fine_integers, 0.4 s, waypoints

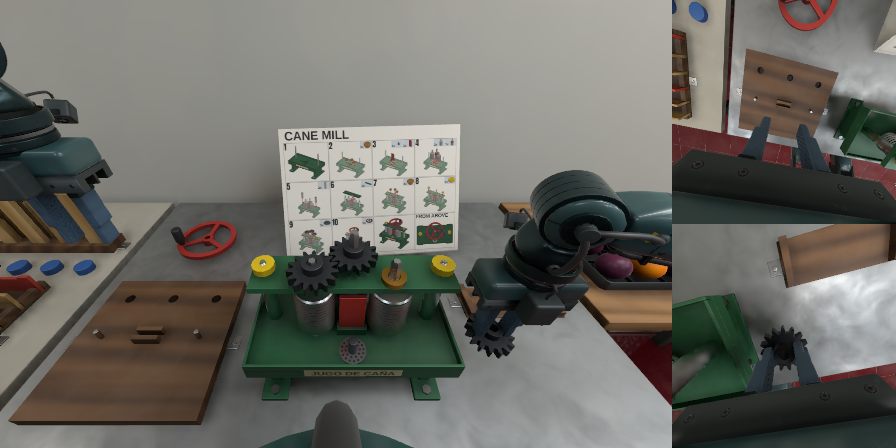R 326 -230 82, 1 0 -100, -1 -100 0, 27. L 383 329 212, -1 0 -100, 1 -100 0, 37. Base. Head 0 38. Camera 116 0 434, 79 0 -61, 0 -100 0
32582,-22988,8164,31413,-89,127,2728,38314,32944,21171,31374,114,-79,3743,0,0,0,16,6599

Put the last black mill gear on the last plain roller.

33018,-20487,21438,31404,535,62,0,38304,32957,21178,31371,113,-74,3713,-5,-2,0,1,6598
